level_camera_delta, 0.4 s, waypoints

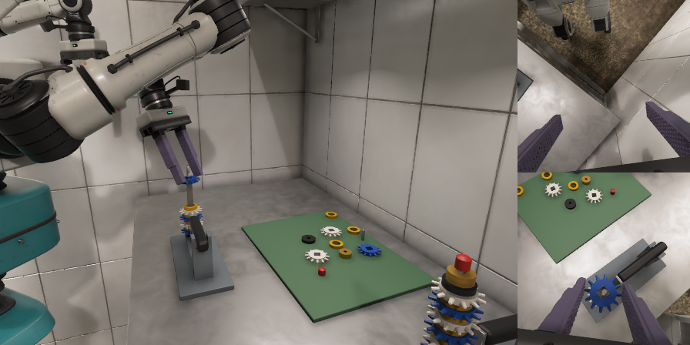R -171 230 750, 38 91 -18, -44 0 -90, 56. L -473 72 937, 0 100 0, -92 0 39, 128. Base. Camera 1272, 0 29 96, 100 1 0

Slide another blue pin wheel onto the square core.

R500540500500500500495 L499500500 B500500500
